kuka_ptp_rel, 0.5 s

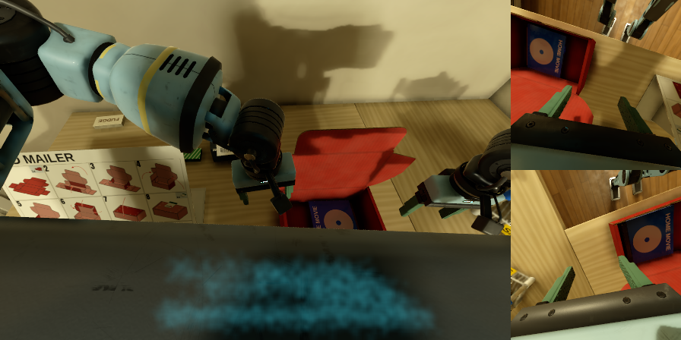R joints 68 83 -72 129 -103 82 -132, 312 -381 960, 1 -1 -100, 2 100 -1, 80. L joints 110 13 -108 116 -91 66 -70, 323 -14 992, 3 -10 -99, -15 98 -11, 85. Torso joints 506. Base. Head 2 56. Camera 100 2 1419, 56 2 -83, 4 -100 0

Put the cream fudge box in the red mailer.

R: PTP_REL {A1 1.24, A2 0.40, A3 1.19, A4 1.79, A5 1.57, A6 1.86, A7 4.23}
L: PTP_REL {A1 4.08, A2 12.41, A3 -1.89, A4 -4.81, A5 7.10, A6 6.03, A7 -1.59}
L: GRIP(78.5)
